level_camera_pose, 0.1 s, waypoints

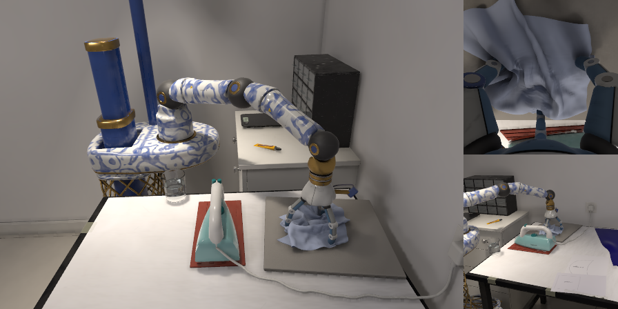R 220 591 716, 0 100 0, -59 0 -81, 125, tips 0 -68 147, 59 34 147, -66 38 146. Camera 618, -2 45 90, 100 4 0
R555648429500600500441500419125t500500500i500500500m500500500

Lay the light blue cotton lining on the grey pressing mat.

R555649429500600500441500419136t500493499i504502500m496503499
